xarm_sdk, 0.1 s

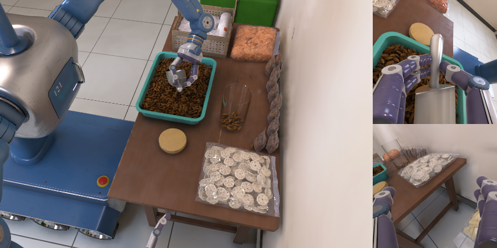R 586 -320 506, 59 77 -23, 73 -64 -26, 126, tips 0 -75 146, 12 74 147, -12 74 147. L 466 219 544, -19 -82 -54, -88 -9 46, 10, tips 0 15 145, 12 -12 146, -12 -12 146. Camera 645 -551 1344, -12 59 -80, 98 20 0
right.set_servo_cartesian([585.7, -320.1, 505.6, -131.8, -69.6, 2.5])
right.set_gripper_position(850)
right.move_thumb(0.0, -74.9, 145.6)
right.move_index(11.5, 73.6, 146.7)
right.move_middle(-11.5, 73.6, 146.7)
left.set_servo_cartesian([466.2, 218.8, 544.5, 139.4, -44.8, -52.8])
left.set_gripper_position(68)
left.move_thumb(0.0, 14.9, 145.1)
left.move_index(11.5, -12.3, 145.6)
left.move_middle(-11.5, -12.3, 145.7)

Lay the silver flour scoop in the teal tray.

right.set_servo_cartesian([585.6, -320.1, 505.6, -131.9, -69.6, 2.5])
left.set_servo_cartesian([465.9, 217.0, 523.9, 139.9, -41.7, -53.2])
left.set_gripper_position(0)
left.move_thumb(0.0, -11.8, 131.2)
left.move_index(11.5, 4.6, 138.6)
left.move_middle(-11.5, 11.4, 133.2)
